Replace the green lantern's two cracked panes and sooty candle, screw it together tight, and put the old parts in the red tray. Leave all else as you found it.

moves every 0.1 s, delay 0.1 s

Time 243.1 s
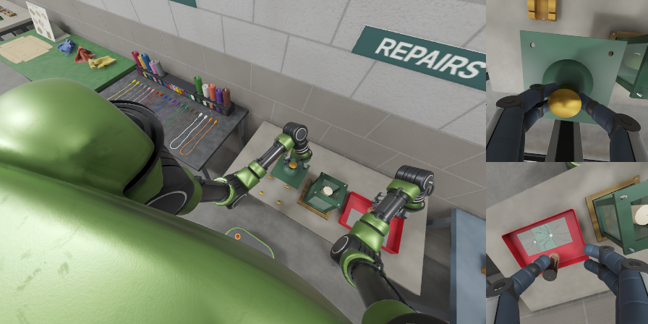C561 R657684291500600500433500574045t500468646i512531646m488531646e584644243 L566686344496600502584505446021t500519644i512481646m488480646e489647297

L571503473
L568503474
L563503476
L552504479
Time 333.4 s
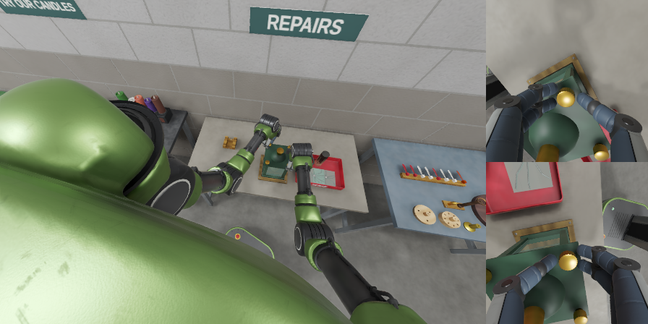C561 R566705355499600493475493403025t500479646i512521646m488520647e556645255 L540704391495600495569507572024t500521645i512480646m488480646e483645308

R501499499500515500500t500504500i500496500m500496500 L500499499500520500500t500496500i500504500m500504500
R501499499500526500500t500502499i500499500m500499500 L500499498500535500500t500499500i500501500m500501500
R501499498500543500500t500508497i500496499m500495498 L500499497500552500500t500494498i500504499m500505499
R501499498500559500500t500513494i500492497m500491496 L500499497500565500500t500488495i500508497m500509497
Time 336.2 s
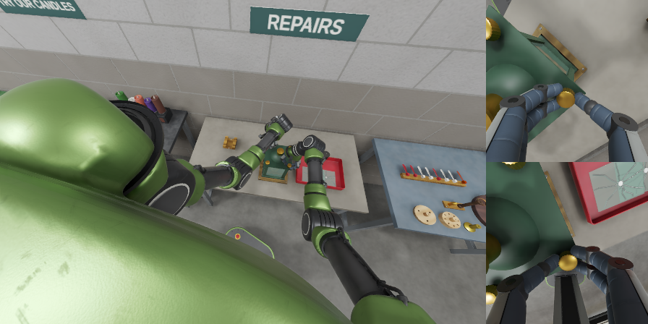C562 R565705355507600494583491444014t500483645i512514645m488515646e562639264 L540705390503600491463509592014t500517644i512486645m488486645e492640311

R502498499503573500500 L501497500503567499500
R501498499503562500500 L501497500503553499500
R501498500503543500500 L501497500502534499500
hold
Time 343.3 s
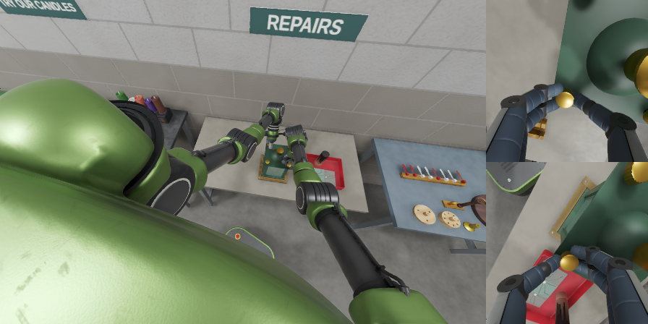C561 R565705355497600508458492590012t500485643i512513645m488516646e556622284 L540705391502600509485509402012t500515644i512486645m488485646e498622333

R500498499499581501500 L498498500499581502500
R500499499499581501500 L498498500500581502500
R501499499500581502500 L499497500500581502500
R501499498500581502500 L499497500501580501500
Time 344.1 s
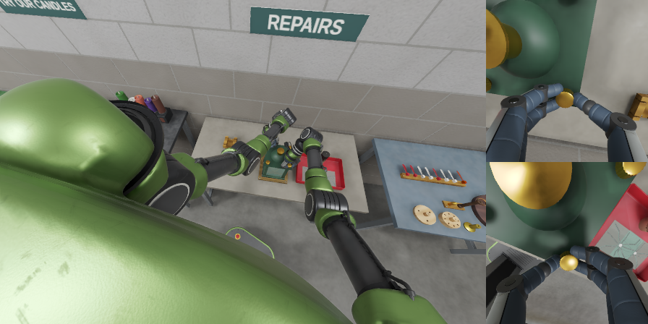C562 R565705355509600501597491523012t500485643i512513645m488515646e564632273 L539705390508600496406509534012t500515644i512486645m488485646e498634318

R501497499501581502500 L501498500502581501500
R501498498502581501500 L501498499503581500500
R502497498502581501500 L501498498503581500500t500474486m500523489
R502497498502579500500 L501498498503579499500
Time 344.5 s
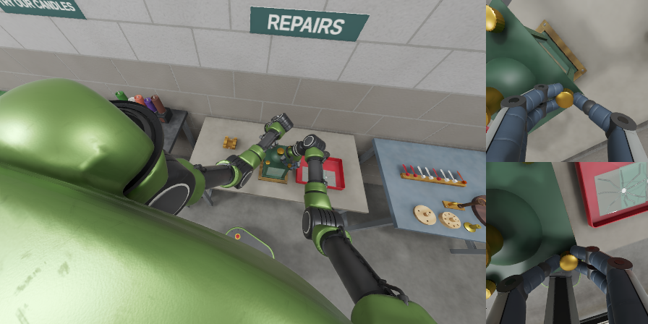C562 R565705355507600495588491453012t500485644i512513645m488515646e562639263 L539705390504600491453509588012t500515644i512486645m488485646e492640311

R502497498503572500500 L502498498503568499500
R502497499503562500500 L502498499503553499500
R501497499503543500500 L502498499502534499500
hold
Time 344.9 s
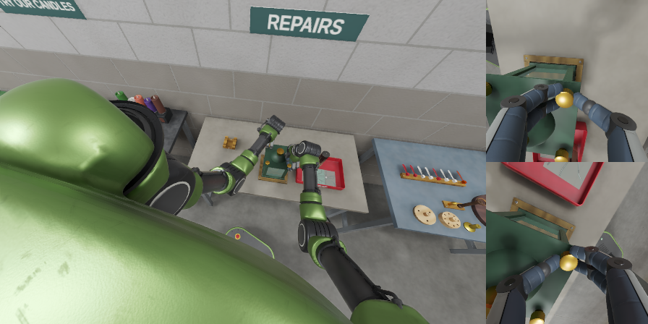C562 R566705355502600491530491405012t500484644i512512645m488515646e559644256 L539705390498600492525508596012t500515644i512486645m488485646e486644307

hold
hold
hold
R500497498
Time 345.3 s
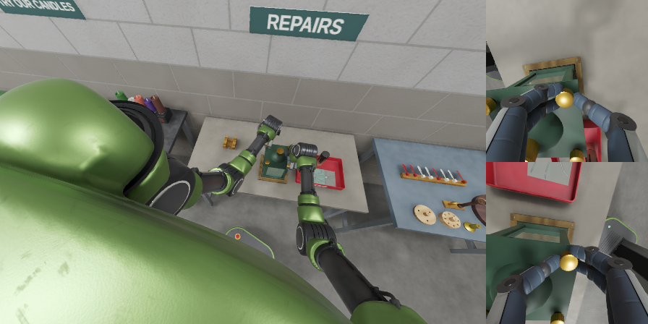C562 R565705355501600492509492401012t500484644i512512645m488515646e557645255 L539705391497600493540508591012t500515644i512486645m488485646e485645306

hold
Rt500514494i500492496m500489495 Lt500487494i500510496m500512495
R500497498501499500500t500499500i500499500m500499500 L501497498501499500500t500499500i500501500m500501500
R500497498501497500500t500499500i500501500m500501500 L501497498501497500500t500501500i500499500m500499500
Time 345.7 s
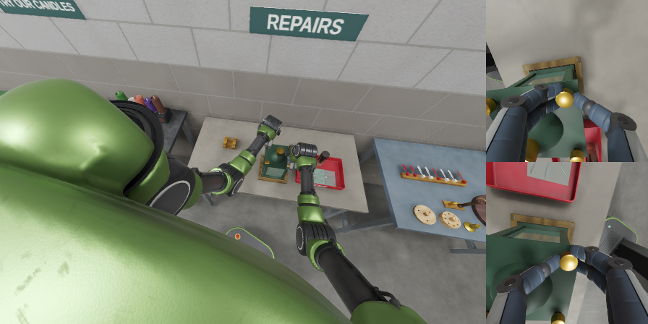C562 R565705355501600492508492401013t500484644i512513645m488515646e557645255 L539705391497600493540507591013t500515644i512486645m488485646e484645306

R500497498501494500500t500498500i500502500m500503500 L501496498501494500500t500502500i500497500m500497500
R500497498500486500500t500498500i500503500m500504500 L500496498500488500500t500502500i500497500m500497500
R500497498500473500500m500503500 L500496499500480500500m500497500
R500497498500457500500i500502500 L499497499500466500500t500501500i500498500
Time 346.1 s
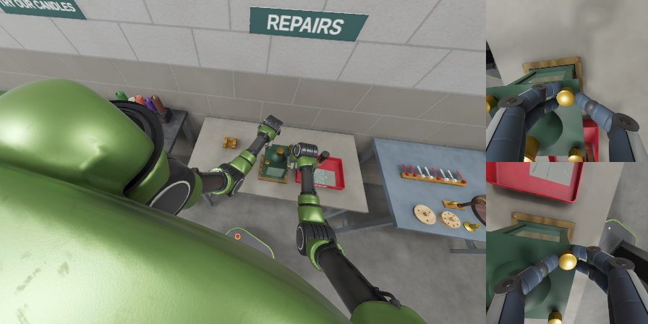C561 R565705355501600493514493401019t500480644i512515645m488518646e558645255 L539704391498600494536507593019t500519644i512483646m488482646e485645307

R499497499500441501500t500500499 L499498499500449500500
R499496499500431501500 L499497499500435500500i500499500
R498496499500424501500 L499496499500427500500t500500499
R499496499501422501500 L499496499501423501500
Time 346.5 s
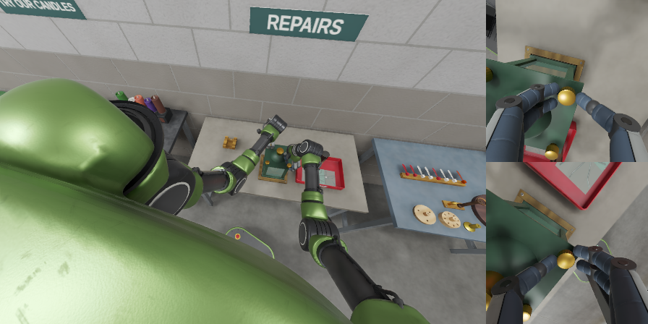C561 R565704355505600493560492421023t500479644i512517646m488520646e560642259 L539704391501600492493508599023t500520645i512481646m488480646e488643308

R499496498501421501500 L499495499501421501500
R499497498501421502500t500502500 L499496499501421501500
R499497498500421502500 L499497499501421501500
R500498498499421501500 L499499498500421502500t500499500
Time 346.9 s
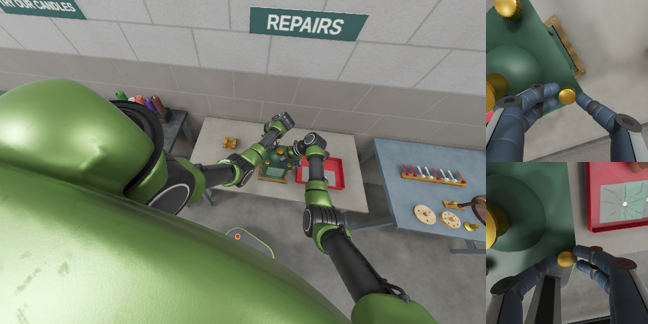C561 R565704355509600499599491490023t500479644i512517646m488520646e563636268 L539703391507600495423509563023t500520644i512481646m488480646e495637315

R499499497499421501500t500503499 L498500498500421502500
R500500497499421501500 L498500498500421502500t500498500
R500500496499421501500 L498500497500421501500
R500500496499421501500 L499499497499421501500
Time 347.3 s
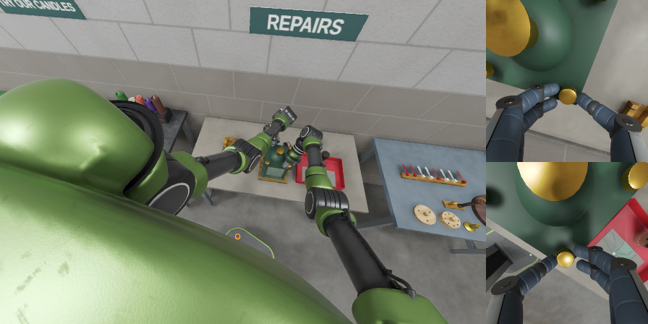C562 R565704355506600505575492566022t500479644i512517646m488520646e563625280 L539704391508600501401508487023t500521644i512481646m488480646e501627325

R500500496499421500500t500503499 L499499496499421501500t500498499
R501500497499427500500 L500499497499425501500
R500500497499439500500 L500500496499432501500t500497499
R501500496499457500500 L500499497499448500500
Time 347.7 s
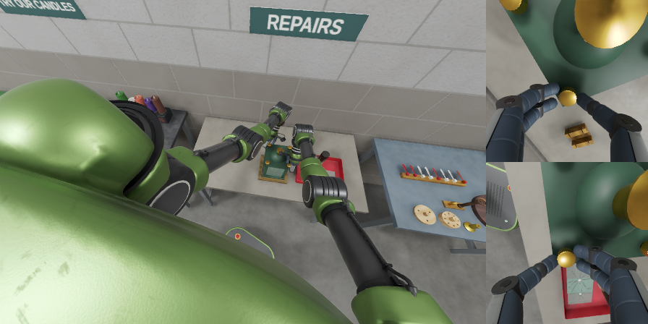C562 R566704355500600508504492600021t500480643i512517646m488520646e559618286 L539704390504600506442508419023t500520644i512481646m488480646e501619332

R500500496499475500500t500502500 L500499497499467500500
hold
Rt500500501
hold
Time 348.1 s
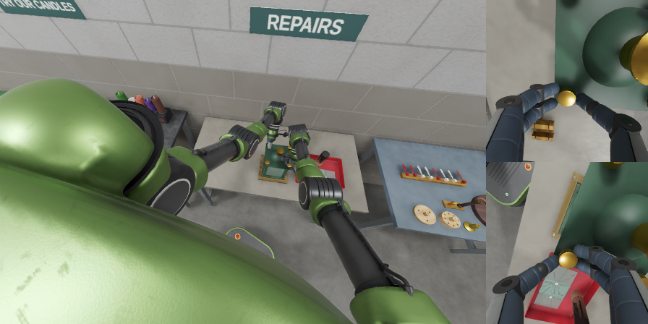C561 R566705354497600506467493594020t500482643i512518646m488520646e557620285 L539704390501600507483507402022t500519644i512481646m488480646e499620333

Rt500499500i500499499
Rt500499500
Rt500500499i500498499
Rt500501500
R501498497
hold
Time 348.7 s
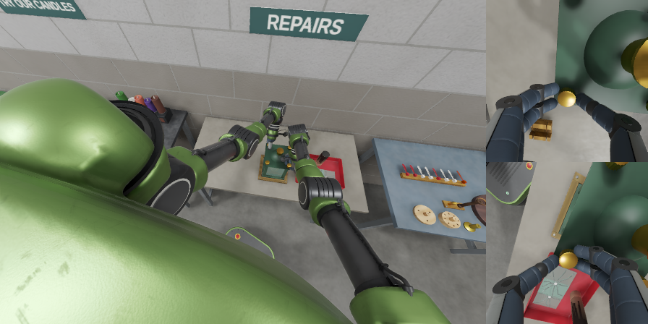C562 R566705354497600506466493594020t500481643i512518645m488520646e557620285 L539704390501600506485507401022t500519644i512481646m488480646e498620333

hold
R500498497
Rt500499500
hold
Ri500497500
Lt500499500
hold
Ri500497499
Rt500500502i500501501m500497501 Lt500503502i500503501m500503501
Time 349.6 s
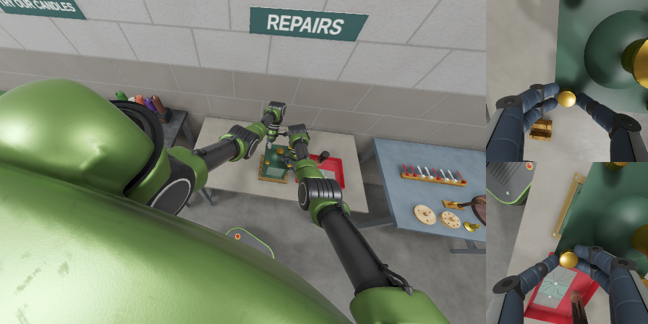C562 R566705354497600506466493594021t500481644i512517646m488520646e557620285 L539704390501600506485507401022t500520644i512481646m488480646e498620333

Rt500501502i500502501m500496501 Lm500504501
R500499498500501500500m500496500 L500499498501502500500i500504500m500504500
R500499498501503500500t500504500m500496499 L499499498500504500500t500499500i500501500m500501500
R500498498501507500500t500503499i500497499 L499498498500508500500t500490497i500506498m500506498
R500498497500515500500t500512495i500489497m500490496 L499498498500520500500t500496500i500502500m500503500
